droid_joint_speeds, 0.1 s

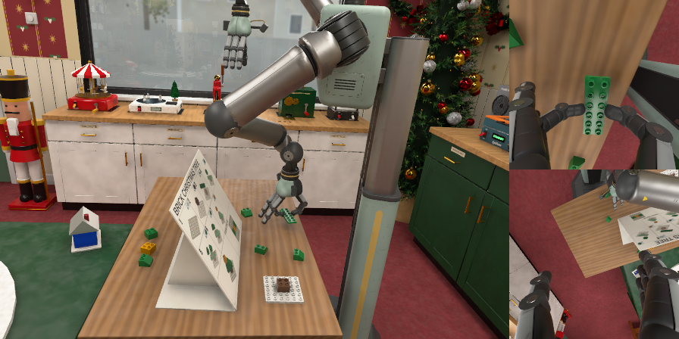R joints 138 19 -105 115 -71 42 97, 409 -39 526, 0 0 -100, 0 100 0, 126, tips 0 -75 145, 23 74 147, 0 74 147, -23 74 147. L joints 55 19 -120 118 -67 -47 -144, 176 82 34, -3 -1 -100, -88 -47 3, 25, tips 0 23 129, 23 -89 140, 0 -19 130, -23 -89 139. Torso joints 864. Base. Camera 64 1168 621, 20 -91 -36, -97 -24 6

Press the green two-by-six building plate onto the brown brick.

[0.00, 0.01, 0.00, 0.01, 0.00, 0.00, 0.00, 0.00, 0.000, 0.000, 0.000, 0.000, 0.000, 0.000, 0.000, 0.000, 0.000, 0.000, 0.000, 0.000, 0.17, 0.72, 0.25, 0.46, -0.04, 0.39, 0.83, 0.92, 0.000, 0.000, 0.000, 0.000, 0.020, 0.010, 0.000, 0.000, 0.000, 0.000, 0.031, 0.016, -0.001, 0.000, 0.000, 0.00]
